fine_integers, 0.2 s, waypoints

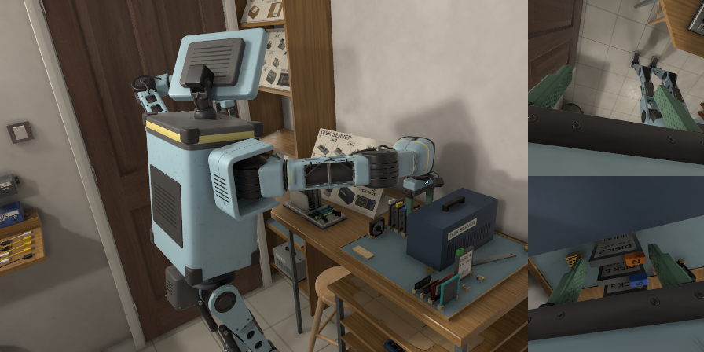R 576 -378 115, 0 -1 -100, -100 8 0, 83. L 312 410 348, 0 0 -100, 0 -100 0, 110. Base. Camera -476 -1078 791, 50 78 -39, 81 -57 -12
57619,-37815,11517,21285,-23068,72,8257,31181,41026,34819,-31413,-9,-6,11000,0,0,0

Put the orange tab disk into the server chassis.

57617,-37815,10317,21302,-23068,84,8257,31185,41022,34821,-31413,-11,-4,11000,-6,5,-1
